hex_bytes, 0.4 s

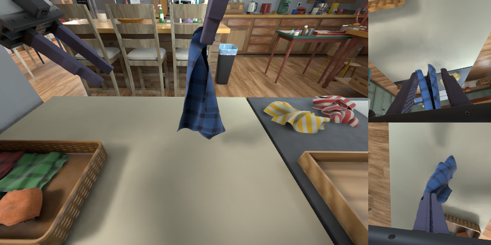R 44 51 316, -18 95 26, -1 27 -96, 2. L -189 130 330, 67 74 6, 0 -8 100, 50. Base. Head 0 40. Camera 1173, 0 64 77, 100 0 0

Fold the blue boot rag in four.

81D7FF7E880F8547F1FF793C7A3A1A83E6317B78DF800800800800800
